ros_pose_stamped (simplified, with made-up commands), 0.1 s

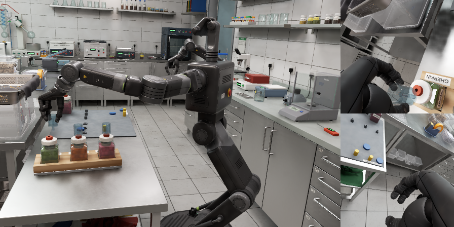R 397 -336 304, 0 0 -100, 97 25 0, 30, tips 15 25 125, 24 69 126, 6 69 125, -10 40 66, -21 39 60. L 380 718 226, -3 13 -99, -100 -9 1, 30, tips 15 -23 124, 24 -69 125, 6 -68 126, -10 -43 56, -22 -42 51. Base. Camera -565 1531 585, 44 -86 -26, -88 -47 5
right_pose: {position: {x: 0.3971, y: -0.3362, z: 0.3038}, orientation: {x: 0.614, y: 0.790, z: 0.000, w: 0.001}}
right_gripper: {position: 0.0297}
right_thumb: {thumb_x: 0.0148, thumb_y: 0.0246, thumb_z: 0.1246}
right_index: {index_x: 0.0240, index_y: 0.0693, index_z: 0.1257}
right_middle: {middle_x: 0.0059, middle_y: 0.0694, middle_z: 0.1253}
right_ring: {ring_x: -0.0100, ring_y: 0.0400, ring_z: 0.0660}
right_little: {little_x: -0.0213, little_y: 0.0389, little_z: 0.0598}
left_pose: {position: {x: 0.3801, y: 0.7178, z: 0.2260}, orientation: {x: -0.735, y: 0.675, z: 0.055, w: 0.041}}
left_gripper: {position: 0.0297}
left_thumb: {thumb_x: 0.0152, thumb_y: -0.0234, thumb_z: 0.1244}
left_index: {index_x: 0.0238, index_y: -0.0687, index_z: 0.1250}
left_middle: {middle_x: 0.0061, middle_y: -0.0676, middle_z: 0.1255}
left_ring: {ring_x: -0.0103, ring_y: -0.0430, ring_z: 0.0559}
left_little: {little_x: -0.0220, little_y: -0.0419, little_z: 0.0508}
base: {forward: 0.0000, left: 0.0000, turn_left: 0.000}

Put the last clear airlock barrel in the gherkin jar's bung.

right_pose: {position: {x: 0.3964, y: -0.3363, z: 0.3040}, orientation: {x: 0.614, y: 0.790, z: 0.000, w: 0.001}}
right_gripper: {position: 0.0301}
right_thumb: {thumb_x: 0.0150, thumb_y: 0.0243, thumb_z: 0.1250}
right_index: {index_x: 0.0240, index_y: 0.0694, index_z: 0.1257}
right_middle: {middle_x: 0.0058, middle_y: 0.0695, middle_z: 0.1254}
right_ring: {ring_x: -0.0103, ring_y: 0.0408, ring_z: 0.0653}
right_little: {little_x: -0.0210, little_y: 0.0389, little_z: 0.0599}
left_pose: {position: {x: 0.4000, y: 0.7206, z: 0.2173}, orientation: {x: -0.741, y: 0.668, z: 0.055, w: 0.040}}
left_gripper: {position: 0.0152}
left_thumb: {thumb_x: 0.0151, thumb_y: -0.0315, thumb_z: 0.1227}
left_index: {index_x: 0.0234, index_y: -0.0651, index_z: 0.1243}
left_middle: {middle_x: 0.0060, middle_y: -0.0632, middle_z: 0.1243}
left_ring: {ring_x: -0.0107, ring_y: -0.0425, ring_z: 0.0556}
left_little: {little_x: -0.0216, little_y: -0.0419, little_z: 0.0507}
base: {forward: 0.0001, left: -0.0002, turn_left: 0.000}
